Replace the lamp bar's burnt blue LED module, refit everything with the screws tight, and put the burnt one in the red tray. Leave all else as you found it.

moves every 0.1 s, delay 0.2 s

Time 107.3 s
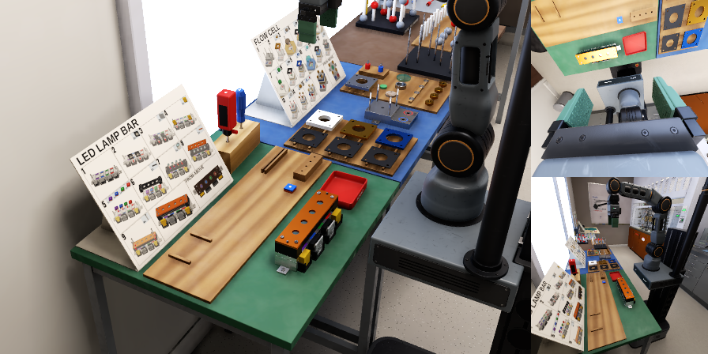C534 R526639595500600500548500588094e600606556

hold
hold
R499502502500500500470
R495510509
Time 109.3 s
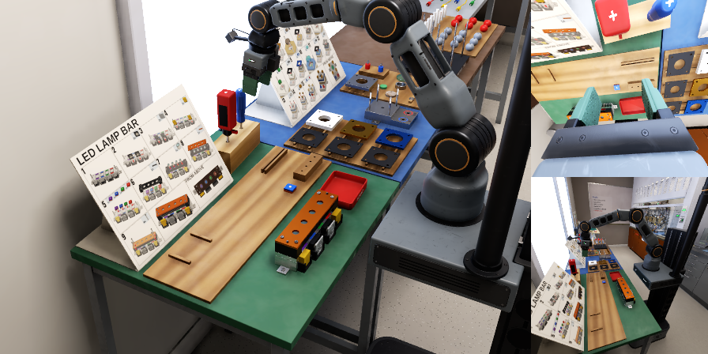C534 R489694635484599505544502590064e564625583

R478523512504498505500
R488512506
hold
R499499500
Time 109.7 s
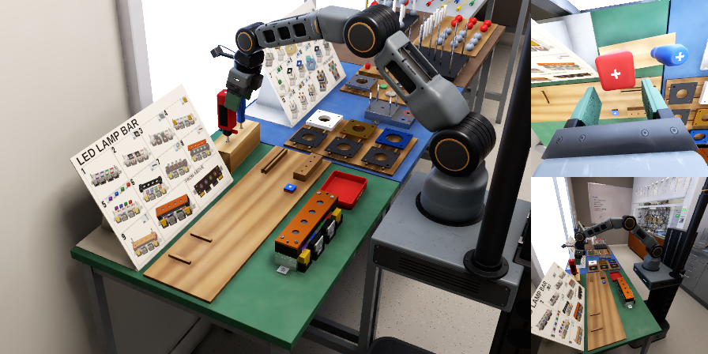C534 R477708642476596511541500591064e556635589

hold
R498501501
R493505504499500499500
R486510508498500497500
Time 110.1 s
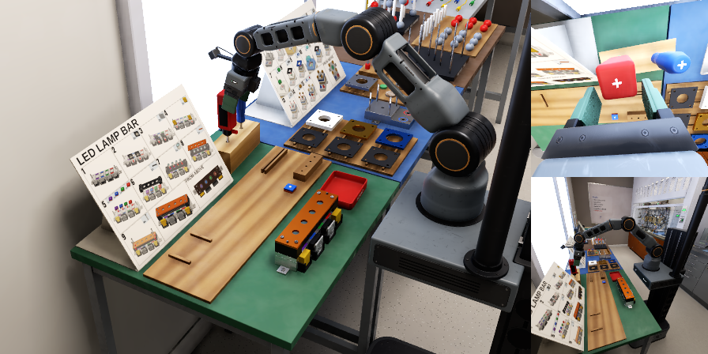C534 R476709642475596511540500592064e555636589

R482513510498500496500
R484512508499500496500
R492506505
R497502502500500499500
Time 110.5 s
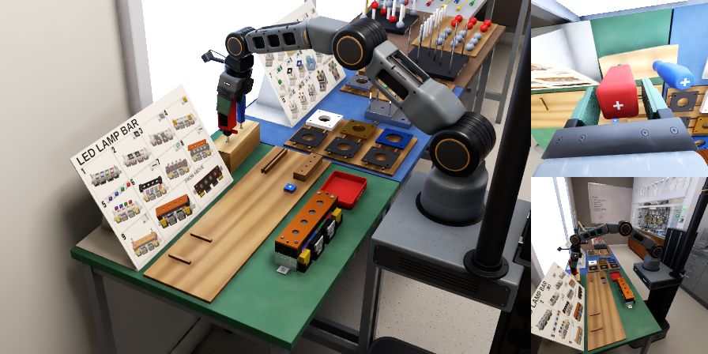C534 R471713645478597509540500592064e550645592

hold
R500500500500500500460
R500500500500500500460
R500500500500500500460
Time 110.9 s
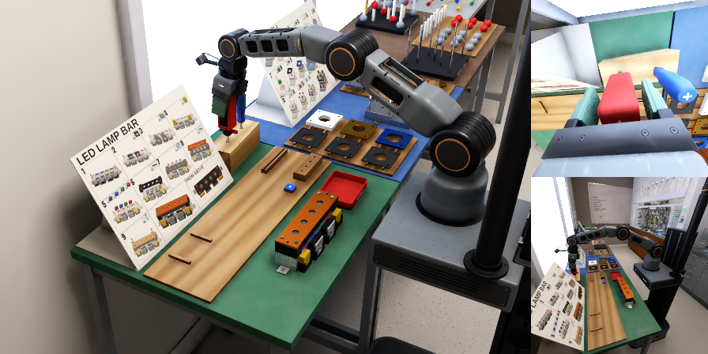C534 R469715646481598509540500592064e547651594

hold
hold
R500500500500500500460
R501500500500500500460
R500500500500500500490
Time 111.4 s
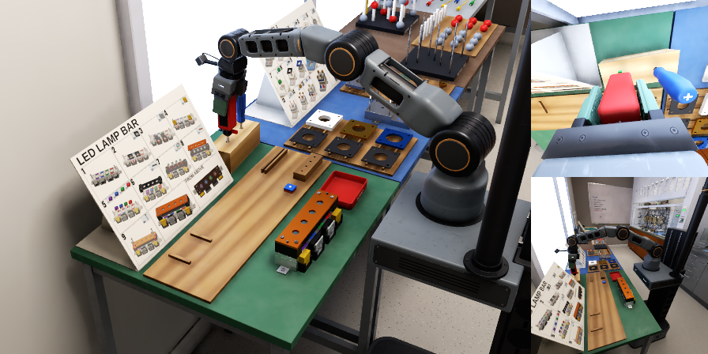C534 R469715646481598509540500592045e547651593

R500500500500500500490
R500500500500500500490
hold
hold
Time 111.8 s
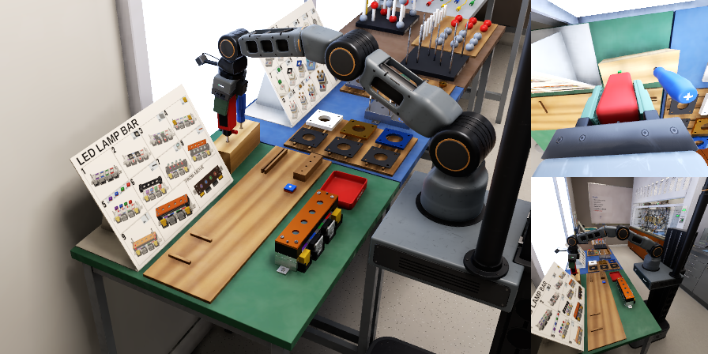C534 R469715646481598509540500592042e547651593

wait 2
R500488500
R500476500
R500466500
R501465500
R500468500
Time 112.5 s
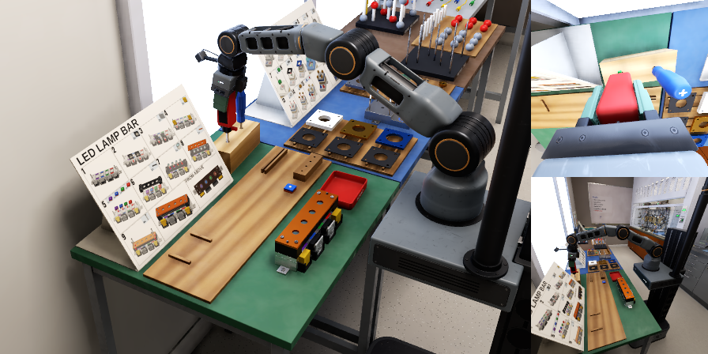C534 R469710646481598509540500592042e548650593

R501473499
R506481492500497500500
R513486484500492500500
R522489473500487500500
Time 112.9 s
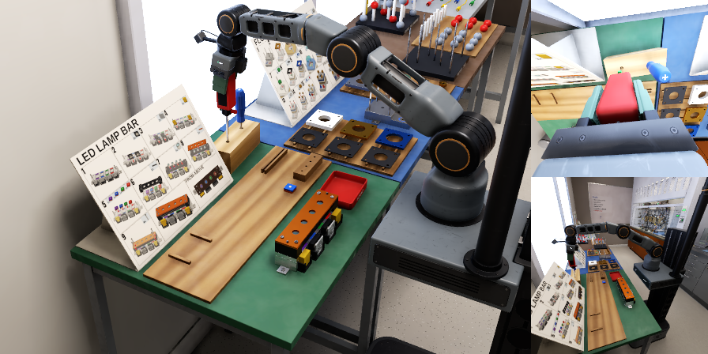C534 R469697646481598509540500592042e549648593

R528490466500484500500
R531490461499482500500
R531491460499481499500
R529492459500481499500
